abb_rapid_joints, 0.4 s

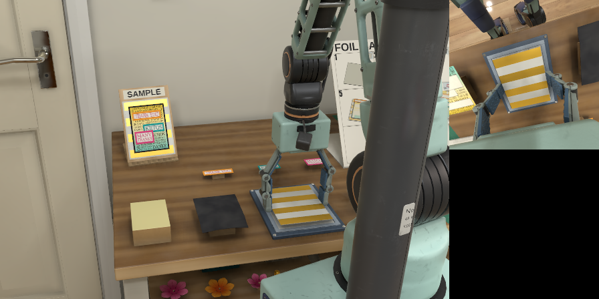R joints -2 13 -13 136 5 33 -1, 349 -56 825, 0 0 -100, 24 97 0, 103. Torso joints 263. Camera -383 443 1355, 82 -38 -43, -43 -90 0
MoveAbsJ [-2.0,12.5,-12.9,135.5,5.2,32.6,-1.4], vmax, fine, tool0;
g_MoveTo 103.2;
Set_torso [263.3];

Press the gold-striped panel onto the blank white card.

MoveAbsJ [-2.1,12.1,-13.0,135.5,5.1,32.9,-1.3], vmax, fine, tool0;
g_MoveTo 118.2;
